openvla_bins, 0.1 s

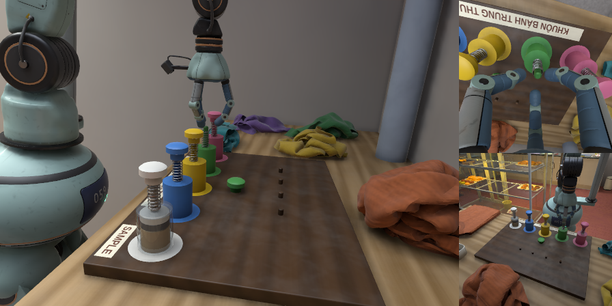R -52 -77 713, -5 95 31, 47 -26 85, 32, tips 0 -24 146, 21 12 146, -21 12 146. Base. Camera 297, 4 -95 -31

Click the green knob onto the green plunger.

131 127 122 128 123 126 75 128 122 128 134 131 128 123 131 128 128 128 128
